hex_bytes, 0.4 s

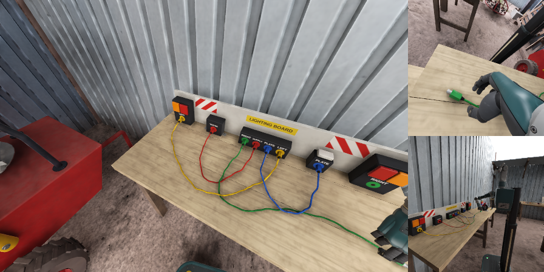R 575 565 77, 24 97 1, -71 18 -68, 37, tips 15 21 124, 23 74 125, 6 73 125, -10 40 66, -21 39 59. Base. Camera 622, 0 71 70, 100 0 0

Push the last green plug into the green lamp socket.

9208029D07A58569CAC128148B27EF8007A37FD80079F7ED8018007EE7F98007EE800800800
